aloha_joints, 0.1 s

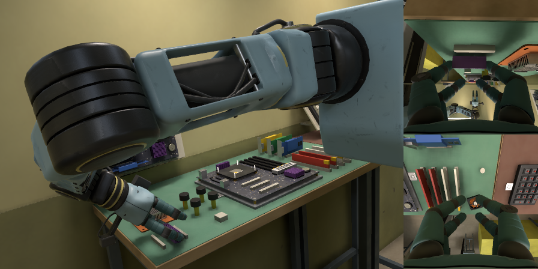R joints 99 82 -96 123 -87 92 -49, 385 -325 126, 0 0 -100, 0 -100 0, 16, tips 19 -16 131, 19 16 131, -19 16 131, -19 -17 131. L joints 83 98 -109 108 -44 65 -12, 333 319 37, 0 -74 -67, 100 0 0, 51, tips 19 31 131, 19 -36 131, -19 -18 128, -19 18 128. Torso joints 687. Base. Camera -227 592 350, 82 -54 -22, -57 -82 -11
[1.443, 1.708, -1.903, 1.885, -0.771, 1.136, -0.213, 0.45, 0.019, 0.031, 0.131, 0.019, -0.036, 0.131, -0.019, -0.018, 0.128, -0.019, 0.018, 0.128, 1.734, 1.431, -1.669, 2.150, -1.519, 1.610, -0.855, 0.14, 0.019, -0.016, 0.131, 0.019, 0.016, 0.131, -0.019, 0.016, 0.131, -0.019, -0.017, 0.131, 0.687, 0.000, 0.000, 0.000]

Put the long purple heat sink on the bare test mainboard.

[1.416, 1.653, -1.973, 1.727, -0.512, 1.219, -0.449, 0.32, 0.019, 0.025, 0.131, 0.019, -0.026, 0.130, -0.019, -0.024, 0.130, -0.019, 0.024, 0.130, 1.733, 1.431, -1.669, 2.150, -1.519, 1.610, -0.855, 0.14, 0.018, -0.016, 0.131, 0.019, 0.017, 0.131, -0.019, 0.016, 0.131, -0.019, -0.016, 0.131, 0.687, 0.000, 0.000, 0.000]
